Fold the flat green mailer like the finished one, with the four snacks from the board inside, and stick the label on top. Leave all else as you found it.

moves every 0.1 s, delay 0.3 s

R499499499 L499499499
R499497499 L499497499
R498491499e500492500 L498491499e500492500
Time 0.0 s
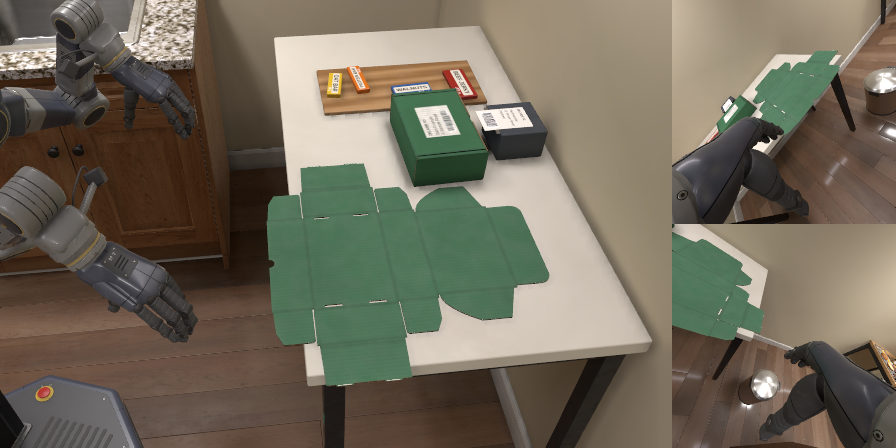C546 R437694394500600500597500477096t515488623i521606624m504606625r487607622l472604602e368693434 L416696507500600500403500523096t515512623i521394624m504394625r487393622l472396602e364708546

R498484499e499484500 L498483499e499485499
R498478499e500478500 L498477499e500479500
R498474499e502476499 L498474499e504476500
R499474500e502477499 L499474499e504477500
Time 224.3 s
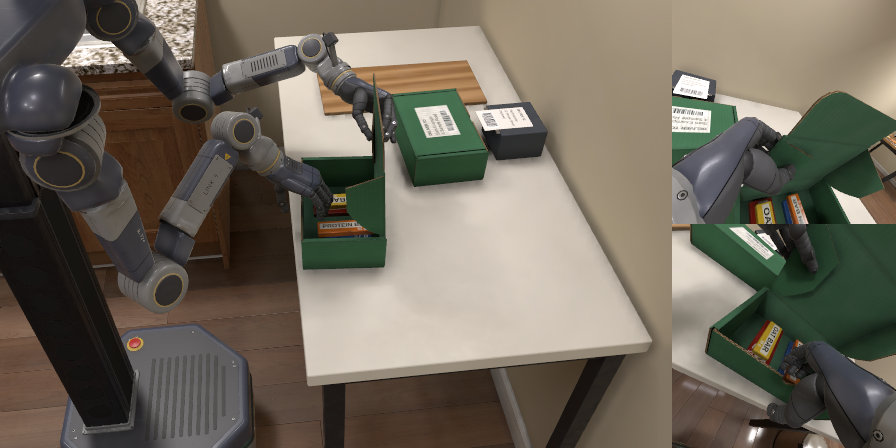C546 R485734492500600500600500505054t515512624i521581625m504581625r488582621l473584609e424722432 L523704512505541409400501495004t516466623i523448624m505447624r488445620l472414610e422715560

R501444501500500497500
R503436502500500493500
R505438505500500488500 Lt497475490i503515493
R506440507500500484500e517485533
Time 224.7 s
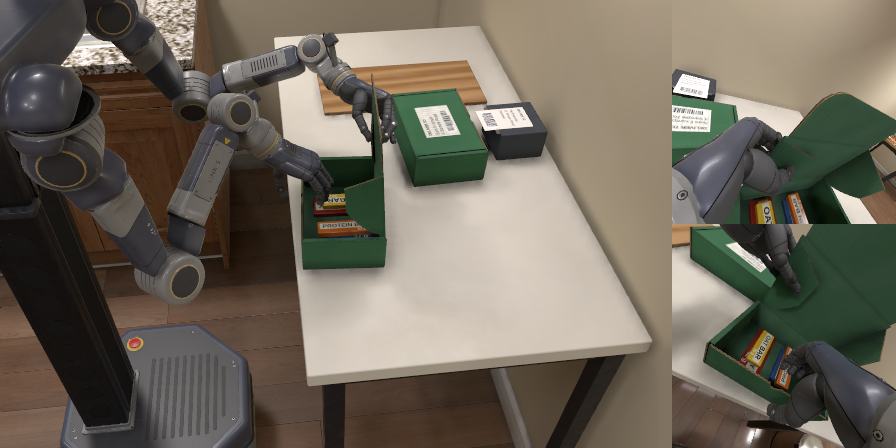C546 R486721492501600500600499504054t515512624i521581625m504581625r488582621l473584609e431720435 L523704512505541409400500495004t514466623i520449624m505447623r488445620l472414610e422715560

R507438508501500482500e503489544
R507436508501500481500e507484541
R510435508500500480500e510480537
R518440507500500482500e504481535
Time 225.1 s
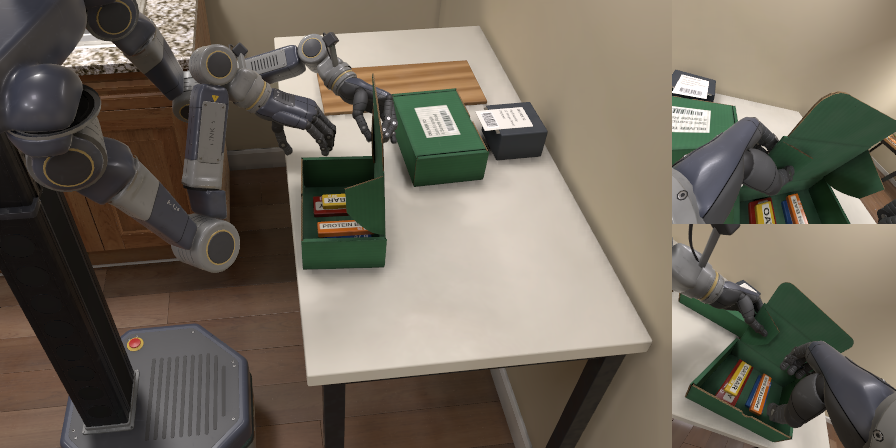C546 R489693494521598501598479504054t515512624i521581625m504581625r488582621l473584609e446712446 L523704512505541409400501495004t514467623i517449624m505447623r488445620l472414610e422714560

R538457506500500488500e502485525
R556474504500500493500 Lt496475490
R566486502
R566492500
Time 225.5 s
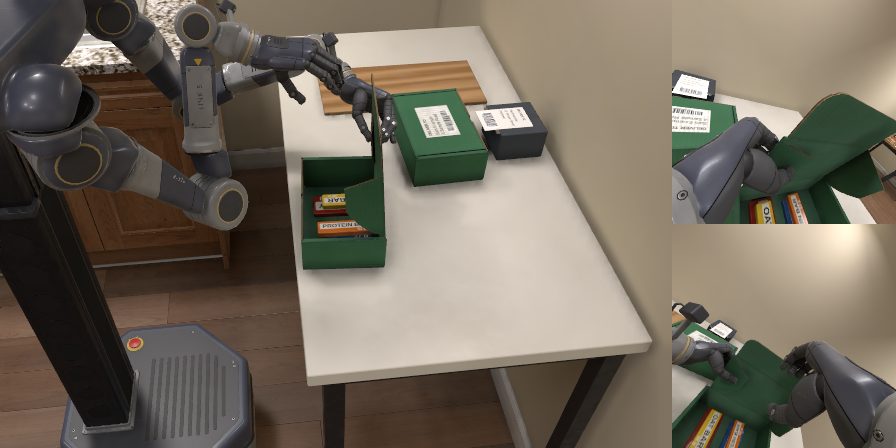C546 R496665498546589502589454504054t515512624i521581625m504581625r488582621l473584609e449703463 L523704512505541409400501495004t514467623i517449624m505447623r488445620l472414610e422715560

R553495500
R536497500
R518500499
Lt495475489i502516492m500510494
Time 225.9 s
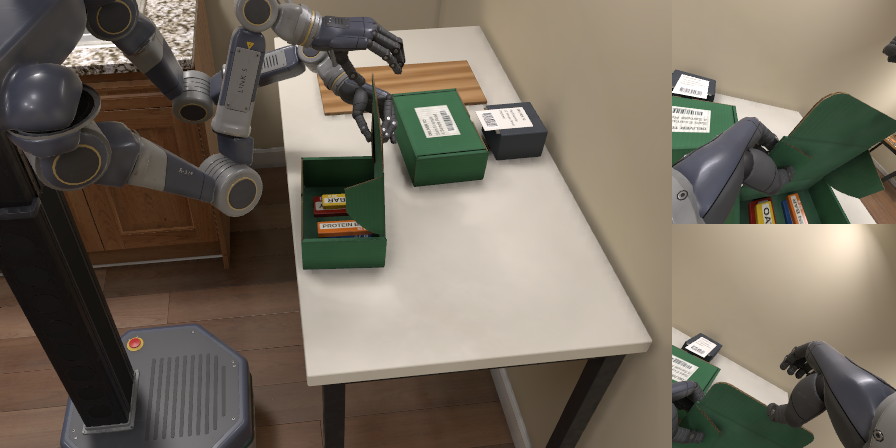C546 R523659500549587502587451504054t515513624i521581625m504581625r488582621l473584609e455696466 L523704512505541409400501495004t514467623i517449624m505447623r488445620l472414610e422714560

R501501499
Li501515493
R500503499 Li498512495
R500509499
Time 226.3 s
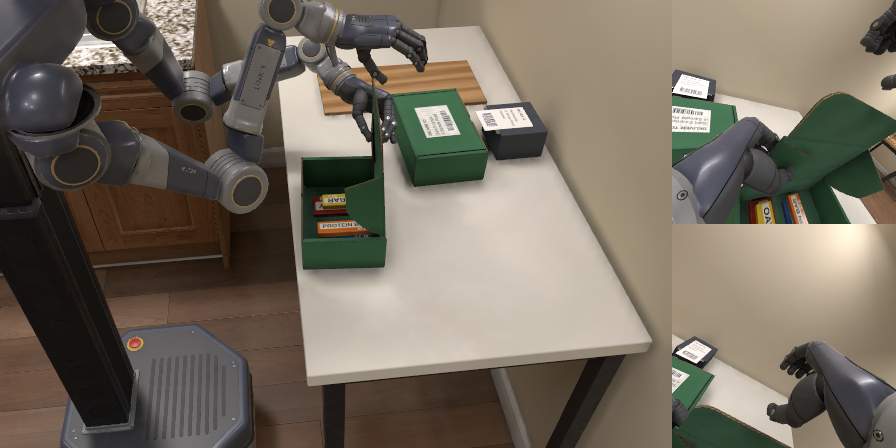C546 R530658500549587502587451504054t515513624i521581625m504581625r488582621l473584609e458693465 L523704512505541409400501495003t514467623i521449624m505448623r488445620l472414610e422714560

R502515499500500503500 Li499513494
R504523499500501509500
R502527499500501514500 Lt496476490i500514493
R495521500500500515500 Li501516492
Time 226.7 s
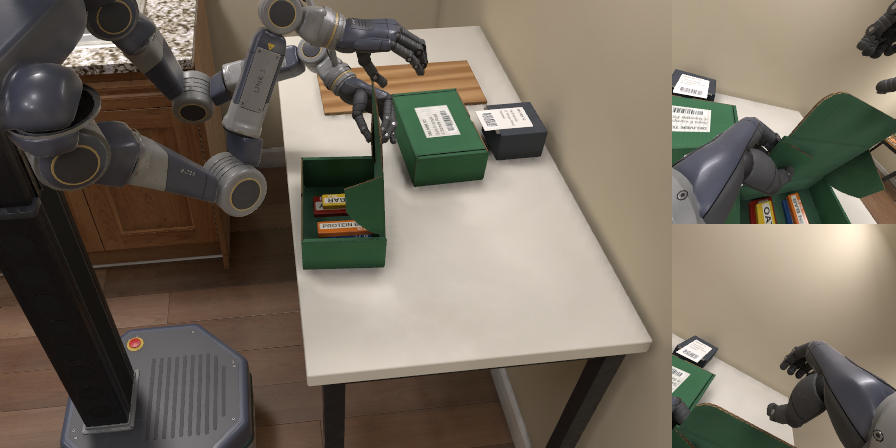C546 R530661500549587502587451504054t515513624i521581625m504581625r488582621l473584609e458694464 L523704512505541409400500495003t513466623i521449624m505448623r488445620l472414610e422715560

R488514499499500513500 Li500514493
R483509499499500509500t500498500 Lt496474489i497508496
R481508498500500506500
R481510498500499506500
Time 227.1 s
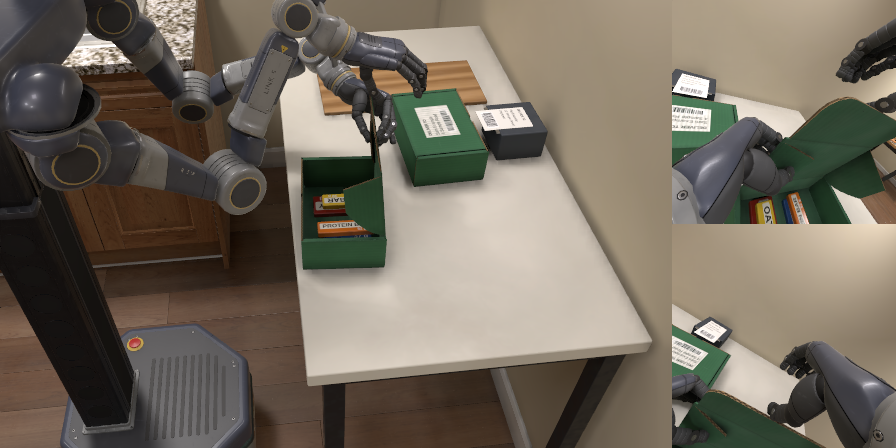C546 R529670500531595501595469504052t514514624i521581625m504581625r488582621l473584609e457694465 L522704512505541409400500495003t513468623i523451624m505448623r488446620l472414610e422715560

R483512499500500507500t501495500
R486515499500500508500 Lt500473489i499508496r500504498
R489518498499500510500t499494500
R493521498499500510500t499493500 Lt503472489i499504498
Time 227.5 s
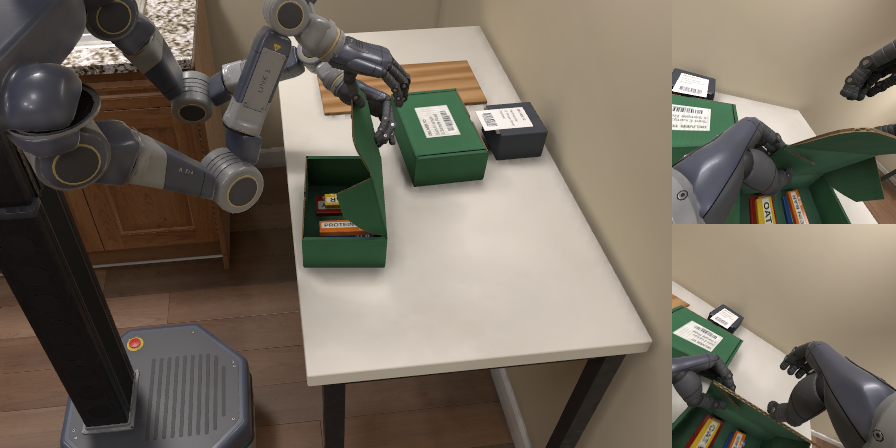C546 R520674500521598501598479504051t516515624i521581625m504581625r488582621l473584609e456694467 L522705512504542409400500495004t511468623i521451623m505448623r488443621l472414610e422715560

R497521499500500509500 Lt505471489i499501500
R498518499500500508500t499492500
R499513499500500506500t499492500 Lt509470488
Rt499491500 Lt511470489i499507496m500509495
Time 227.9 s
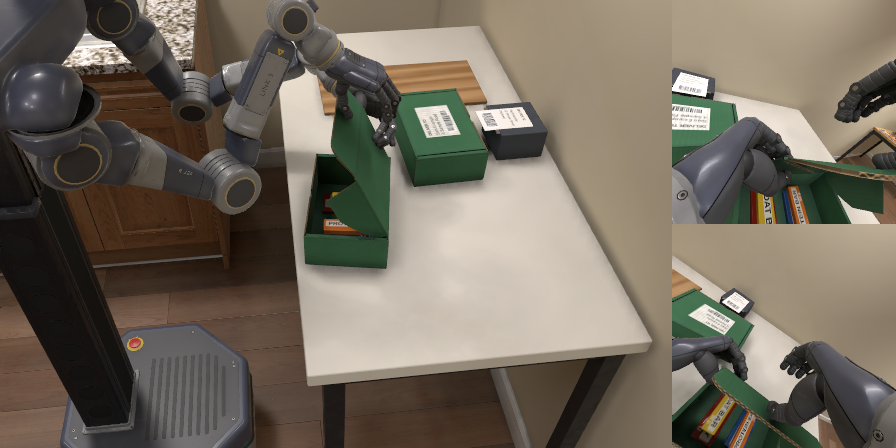C546 R516682499507600500600493504051t516515624i521581625m504581625r488582621l473584609e455695467 L522706512504542409400500496004t507470623i521455621m505447623r487440621l472414610e421715560

Lr501509496
Lt513470489
Rt498491500 Lt514469488i500504498
R498501500 L501499500499499500500r501507497
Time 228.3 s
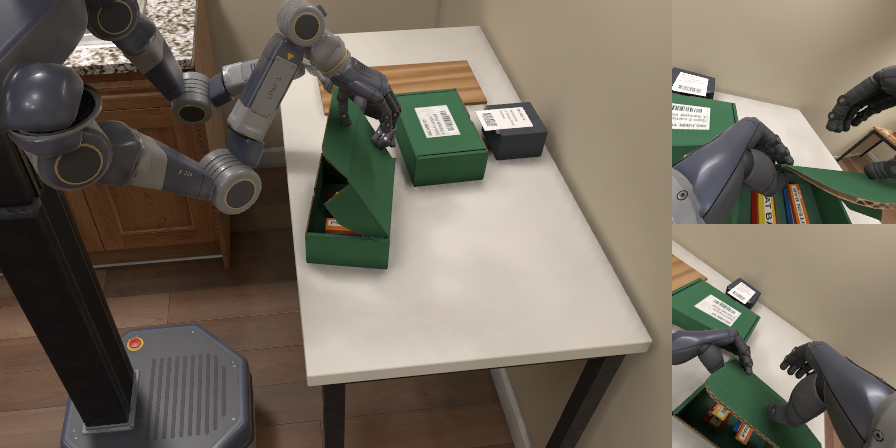C546 R516685499499600500600501504052t515514624i521581625m504581625r488582621l473584609e455695467 L522706512504542409400501496003t505470623i520457621m505447623r487439622l472414610e421715560

R497499504499500498500 L501500500496500500500t515468488
R495495509500500496500 L501500501493500499500t516468488i501504498
R493491515500500494500t501490501 L500501501490499499500r500507497
R492488518500501492500 L500501500488499498500t517468487r500507497
R492489521500502491500t504490500 L500501499489500498500
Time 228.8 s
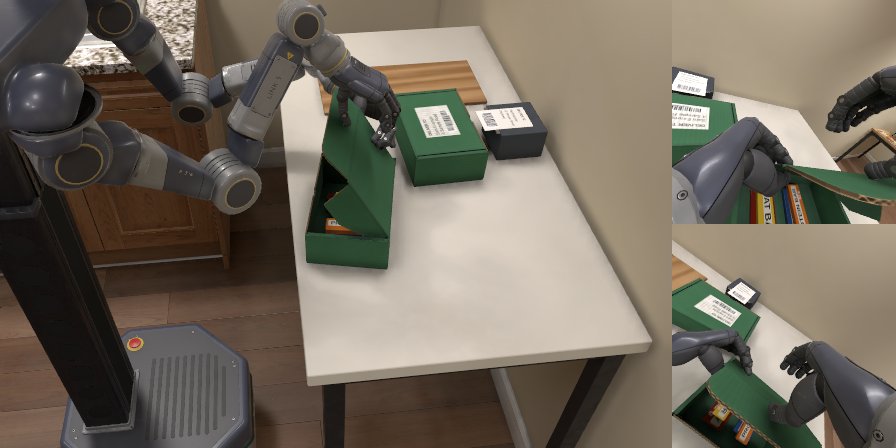C546 R516685500500600500600500503052t513514624i521581625m504581625r488582621l473584609e454695468 L522706512504540408400501496003t506471623i519457621m504448623r488439621l472414610e421715559

R493491522501502490500 L500501499492500499500t518468487r500507497
R492493522501501490500t505492500 Lr500506497
R490497518500501491500t506493500 Lt519469488
R488503512500501493500t506494500 Lt519469487r500505498
